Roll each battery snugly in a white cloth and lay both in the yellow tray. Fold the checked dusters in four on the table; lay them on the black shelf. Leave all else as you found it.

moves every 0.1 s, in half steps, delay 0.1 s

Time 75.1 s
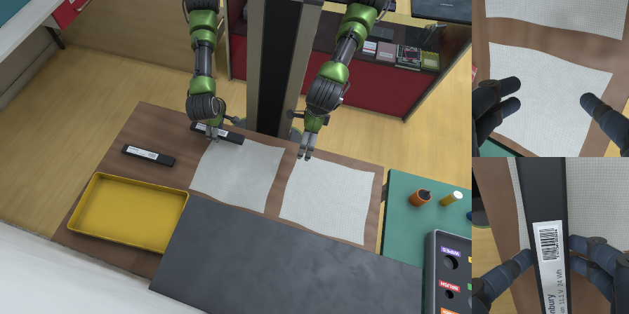C562 R482713393499600500465500406032t500476645i512525647m488525647e475627457 L552698366488591461527540587060t500539646i512462646m488462646e594622447

R577500469
R575502471
R572502473
R566502475
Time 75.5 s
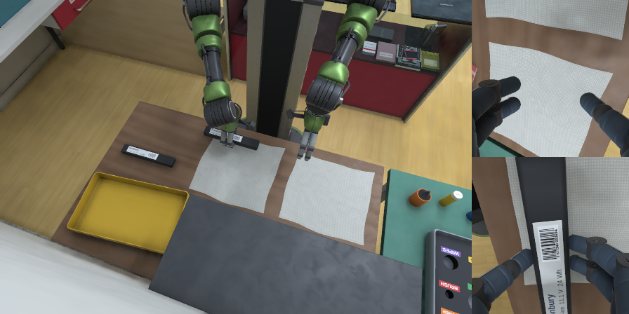C562 R495714388499600500466500406032t500476645i512525647m488525647e475627451 L552698366488591461527540587060t500539646i512462646m488462646e594622447

R552502481
R538500485
R522500494
hold
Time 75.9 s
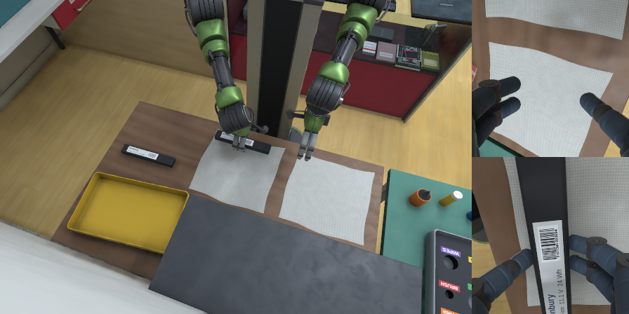C562 R504714384500600500466500406032t500476645i512525647m488525647e477627445 L553698366488591461527540587060t500539646i512462646m488462646e594622447

R504498502t500514496i500487496m500487496
hold
hold
B501500500
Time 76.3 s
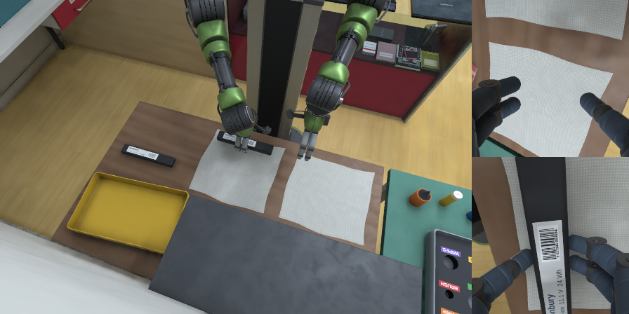C562 R505714384500600500466500406032t500476645i512524646m488524646e477627444 L553698366488591461527540587060t500539646i512462646m488462646e594622447

B509500500
B522500500
B532500500
B534500500
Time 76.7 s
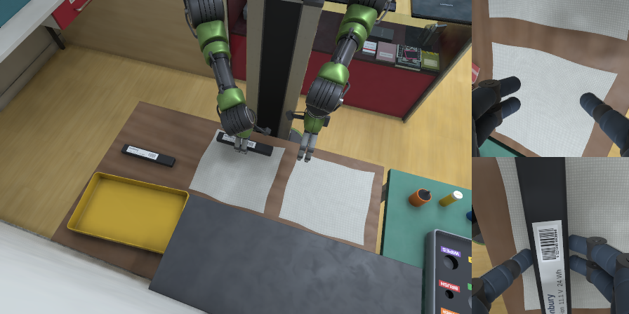C562 R505714381500600499466499406032t500476645i512524646m488524646e476627440 L552698363488591461527541587060t500539646i512462646m488462646e593622443

B526500500
hold
hold
hold
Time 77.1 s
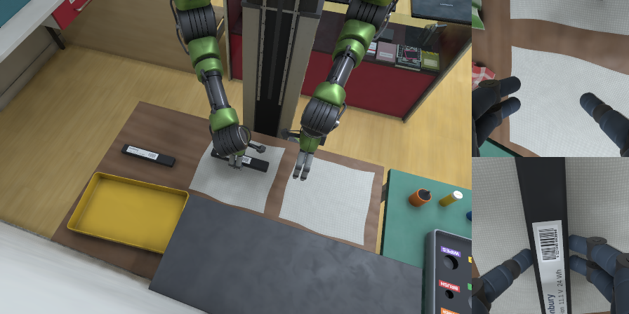C562 R500715367501600501466501406032t500476645i512524646m488524646e473627430 L547699349488592462527539588060t500539646i512462646m488462646e589622432

hold
hold
hold
hold
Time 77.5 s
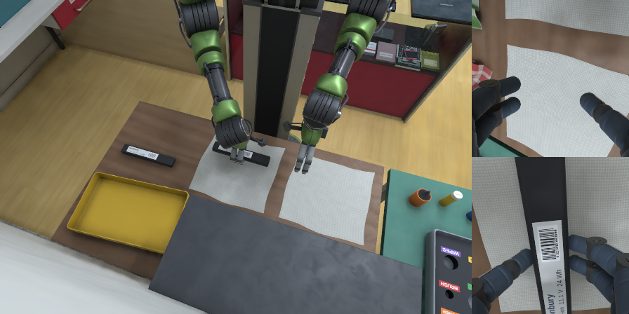C562 R502714372500600499466499406032t500476645i512524646m488524646e473627431 L549698354488591461527541587060t500539646i512462646m488462646e590622433

hold
hold
hold
hold
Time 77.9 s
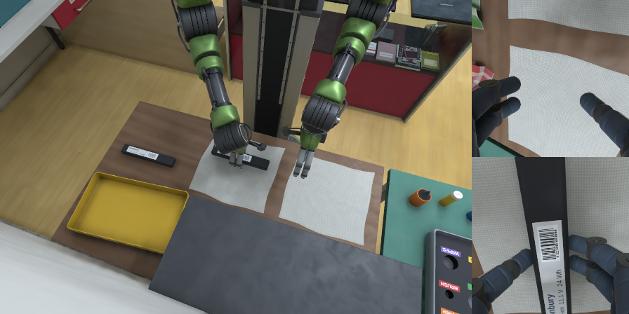C562 R501714369500600500466500406032t500476645i512524646m488524646e473627430 L548699351488592462527540588060t500539646i512462646m488462646e589622433

hold
hold
hold
R500500500
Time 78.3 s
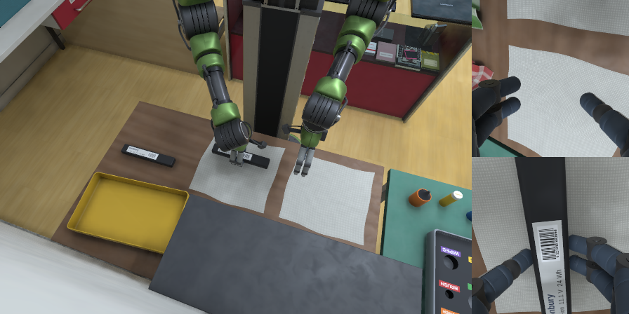C562 R501714370500600500466500406032t500476645i512524646m488524646e473627431 L548698352488591461527541587060t500539646i512462646m488462646e589622433

R500502502
R500506502
R498508502
R498510498
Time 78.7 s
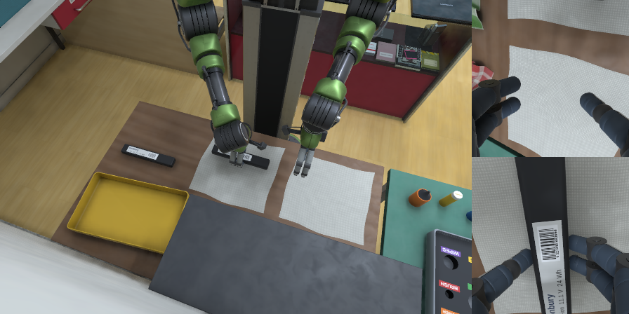C562 R501715370500600500466500406032t500476645i512524646m488524646e473627430 L548698352488591461527540587060t500539646i512462646m488462646e589622433

R498512498
R498514498
R498514498
R498512500
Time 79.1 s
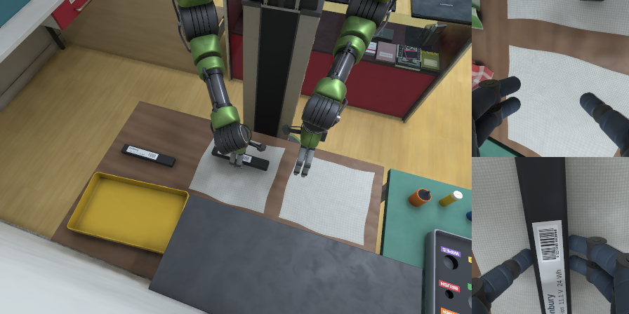C562 R501717369500600500466500406032t500476645i512524646m488524646e473626429 L548698352488591461527540587060t500539646i512462646m488462646e589622433

R498512500
R498512502
R500514502
R500514502
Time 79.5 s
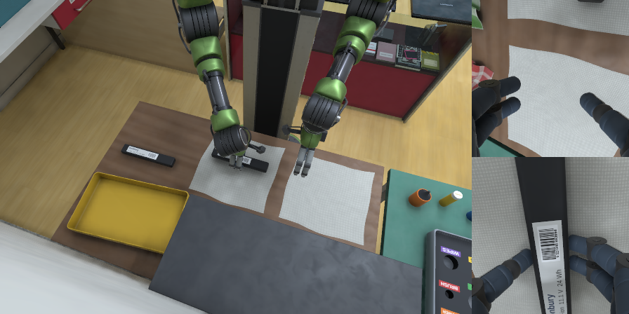C562 R500719369500600500466500406032t500476645i512524646m488524646e474626428 L548698352488591461527540587060t500539646i512462646m488462646e589622433

R500512502
R500510502
Rt500513497i500487496m500486496
R500502502
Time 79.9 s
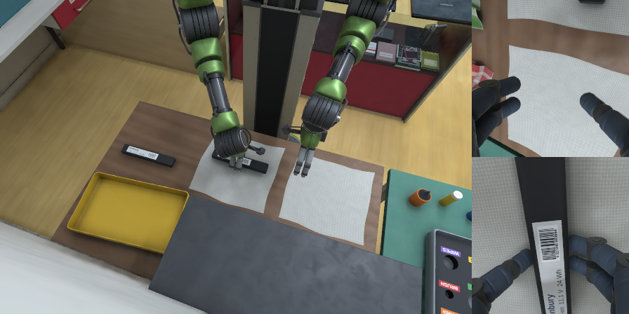C562 R500722369500600500466500406032t500476645i512524646m488524646e474626427 L548698352488591461527540587060t500539646i512462646m488462646e589622433

hold
hold
Rt500513496i500489496m500489496
Rt500506499i500495499m500495499
Rt500499500i500501500m500501500
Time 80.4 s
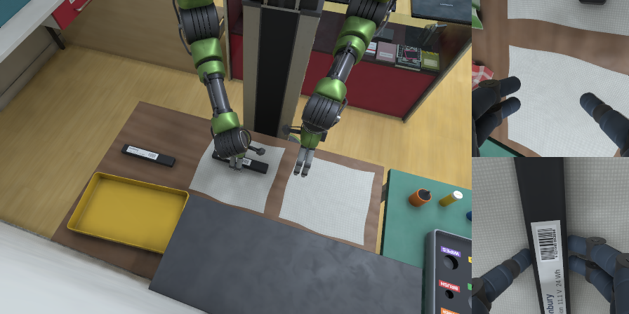C562 R500722369500600500466500406032t500475645i512523646m488523646e474626426 L548698352488591461527540587060t500539646i512462646m488462646e589622433

Rt500498500i500502500m500502500
R500500502t500497500i500503500m500503500
Rt500497500i500504500m500504500
Rt500494500i500506500m500506500
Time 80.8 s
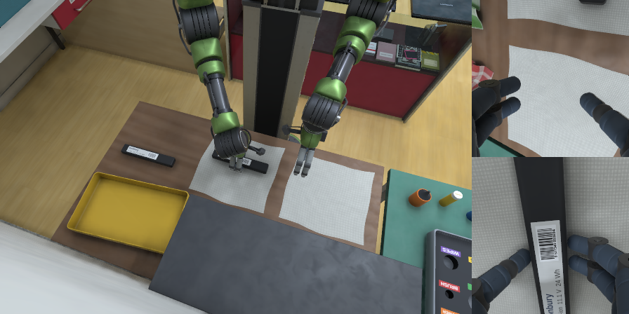C562 R501722369500600500466500406038t500472646i512526646m488526646e474626426 L548698352488591461527540587060t500539646i512462646m488462646e589622433

Rt500495500
Rt500497500
Ri500502500m500502500
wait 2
R500490502 L500502506502500500500t500499500i500501500m500501500
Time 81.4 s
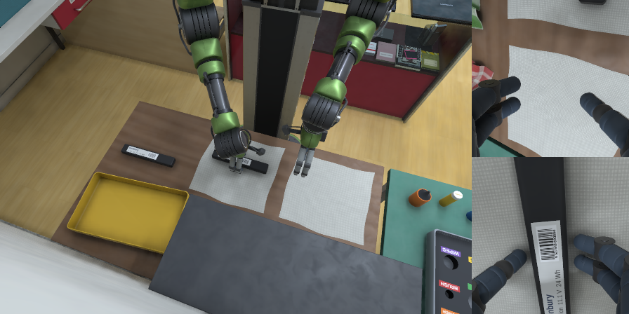C562 R501722369500600500466500406048t500467646i512532646m488532646e474626426 L548698352488591461527540587060t500539646i512462646m488462646e589622433

R500482502 L500504510504500498500i500501500m500501500
R498468502 L498510514508500498500t500495500i500503500m500503500
R496460504 L496514518512500496500t500497500i500503500m500503500
R494456506 L494518524514502496500t500495500i500504500m500504500
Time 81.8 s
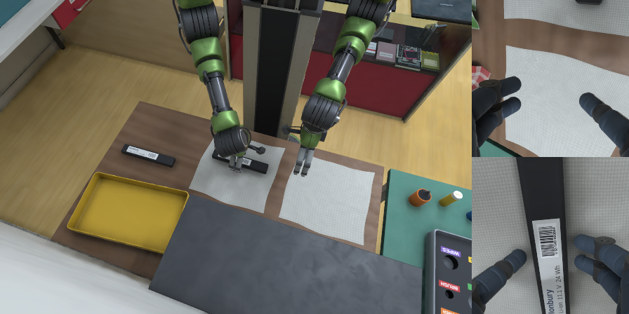C562 R501720369500600500466500406048t500467646i512532646m488532646e474626427 L548699353489592463527539588058t500538646i512463647m488463647e589623432

R492462508t500501500 L493520530516502494500t500488498i500510499m500510499
R488472512i500499500m500499500 L491522532518502494500t500498500i500502500m500502500
R484486520i500500501m500499500 L487522534518502494500t500492498i500506499m500506499
R479494528t500504499i500497500m500497500 L483522534518502496500t500502501i500500501m500500501
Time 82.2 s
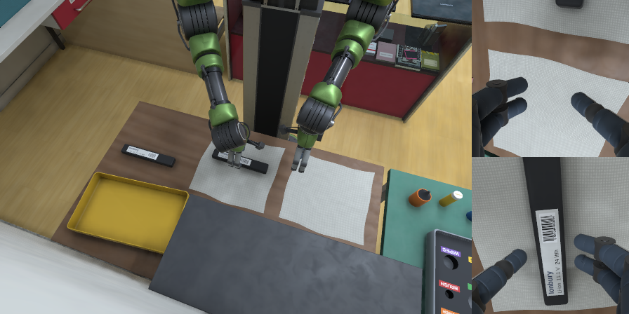C562 R499714370500600500466500406047t500468646i512532646m488532646e473627431 L547702357491595471529530591042t500529645i512470646m488470646e589623430

R473498536t500503500m500497500 L479522538518502496500i500499500m500499500
R469500547t500504499 L473520538516502496500t500502501i500500501m500500501
R465500553t500508498i500494499m500494499 L471520541516504494500
R465500557t500501500i500499500m500499500 L469522541516504494500t500496499i500504499m500504499
